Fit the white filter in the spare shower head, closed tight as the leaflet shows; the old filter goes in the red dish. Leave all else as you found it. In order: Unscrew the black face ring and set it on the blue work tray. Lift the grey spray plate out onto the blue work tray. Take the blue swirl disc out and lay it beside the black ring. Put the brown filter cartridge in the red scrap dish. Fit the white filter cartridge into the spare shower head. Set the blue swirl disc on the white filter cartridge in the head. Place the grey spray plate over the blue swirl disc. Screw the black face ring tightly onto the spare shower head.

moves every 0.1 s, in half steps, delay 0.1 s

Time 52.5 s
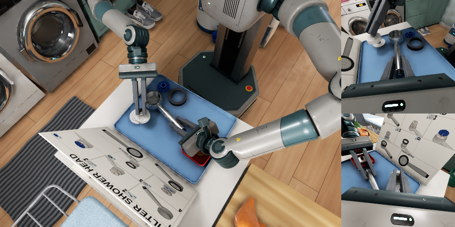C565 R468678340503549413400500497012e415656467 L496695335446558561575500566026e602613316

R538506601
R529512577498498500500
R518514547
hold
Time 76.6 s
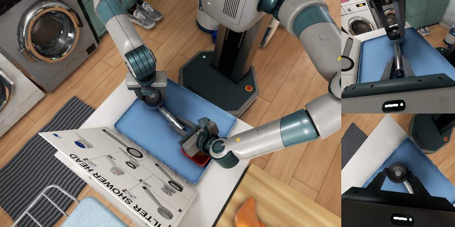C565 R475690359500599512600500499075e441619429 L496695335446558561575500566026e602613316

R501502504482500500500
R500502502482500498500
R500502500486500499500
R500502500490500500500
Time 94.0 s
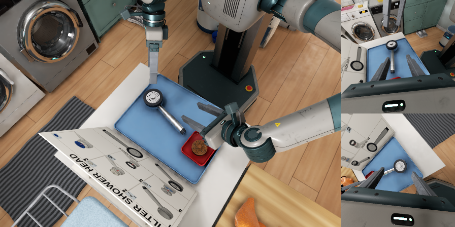C565 R477663367489591459487540591100e450564462 L510670333446558561575500566060e621601322

hold
hold
R499498504
hold
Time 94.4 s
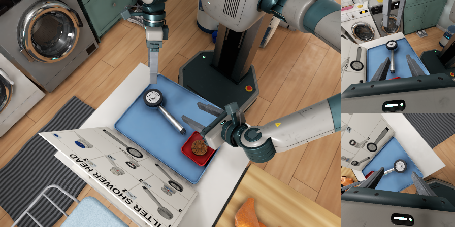C565 R477663367489591459487539591100e450563462 L510670333446558561575500566060e621601322

hold
hold
hold
hold
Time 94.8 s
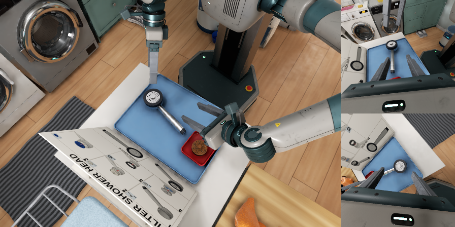C565 R477663367489591459487539591100e450563463 L510670333446558561575500566060e621601322

done
